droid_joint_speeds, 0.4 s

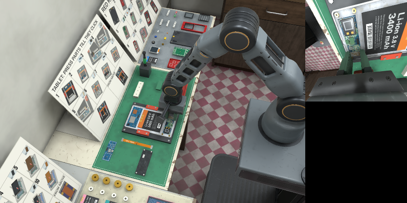R joints 1 38 117 0 25 -92, 458 -4 29, 0 0 -100, 100 1 0, 23. Torso joints 522. Base. Camera 294 742 1121, 19 -57 -80, -96 -30 -1

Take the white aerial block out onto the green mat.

[0.00, -0.09, 0.01, 0.00, 0.08, 0.00, 0.82, 0.000, 0.000, 0.000, 0.000]
